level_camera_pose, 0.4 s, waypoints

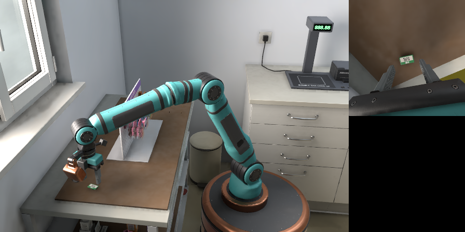R -350 883 1105, 0 100 0, 91 0 -42, 60. Camera 1768, -1 48 88, 100 1 0
R412721526500600500591500458060

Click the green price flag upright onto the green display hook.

R413731527500600500591500458060
